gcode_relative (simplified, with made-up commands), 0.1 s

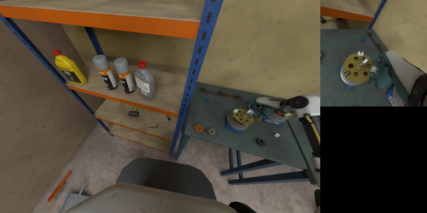R 484 -436 111, -3 9 -100, 92 39 1, 6, tips 18 32 106, 19 61 108, 7 45 63, -10 43 56, -22 42 51. Base. Head 9 51. Camera 80 6 604, 60 10 -79, 15 -99 -1

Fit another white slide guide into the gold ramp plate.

G91 G1 X0.3 Y0.7 Z-2.0 A0.0 B0.0 C0.0 S0.0
M100 (thumb) 0.0 1.1 -0.1
M100 (index) 0.0 -1.1 0.0
